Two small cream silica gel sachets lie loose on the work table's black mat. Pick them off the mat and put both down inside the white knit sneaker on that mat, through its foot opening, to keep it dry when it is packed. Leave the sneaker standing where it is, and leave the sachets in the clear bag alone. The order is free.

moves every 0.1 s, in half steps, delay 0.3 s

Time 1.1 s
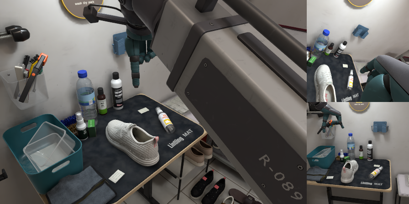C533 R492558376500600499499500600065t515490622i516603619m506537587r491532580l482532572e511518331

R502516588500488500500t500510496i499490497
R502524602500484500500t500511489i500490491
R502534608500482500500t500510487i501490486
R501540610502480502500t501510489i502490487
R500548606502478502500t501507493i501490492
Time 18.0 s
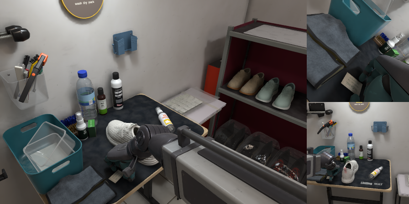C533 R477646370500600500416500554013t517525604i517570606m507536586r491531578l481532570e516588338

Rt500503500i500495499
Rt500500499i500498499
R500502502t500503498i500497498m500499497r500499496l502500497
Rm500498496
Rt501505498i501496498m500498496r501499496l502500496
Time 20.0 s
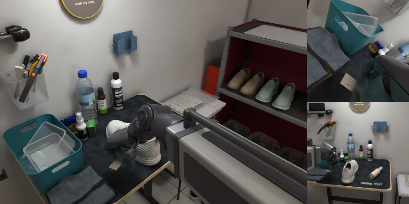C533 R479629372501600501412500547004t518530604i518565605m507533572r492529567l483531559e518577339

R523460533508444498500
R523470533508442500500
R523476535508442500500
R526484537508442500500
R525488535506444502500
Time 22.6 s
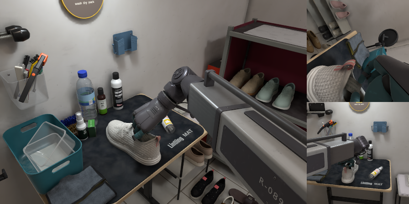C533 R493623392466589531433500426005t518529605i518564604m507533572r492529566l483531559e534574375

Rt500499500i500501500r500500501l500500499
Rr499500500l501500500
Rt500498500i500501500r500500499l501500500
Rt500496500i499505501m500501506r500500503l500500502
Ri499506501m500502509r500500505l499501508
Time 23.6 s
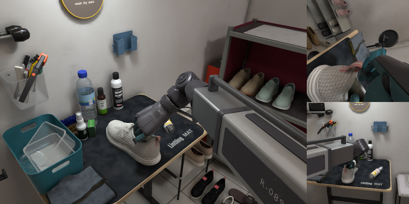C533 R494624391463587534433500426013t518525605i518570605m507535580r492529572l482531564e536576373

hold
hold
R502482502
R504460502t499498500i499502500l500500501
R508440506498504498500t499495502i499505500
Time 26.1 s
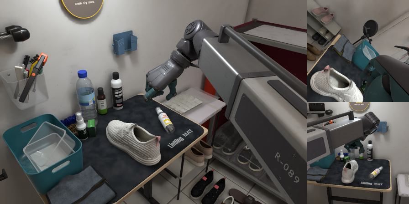C533 R506596400488598517417500444032t515513609i515583610m506536587r491532578l482532570e540548385

hold
hold
hold
hold
hold
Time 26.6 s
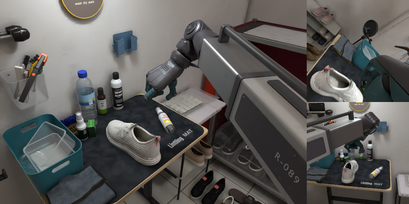C533 R506596400488598517417500444032t515513609i515583610m506536587r491532578l482532570e540548385

done
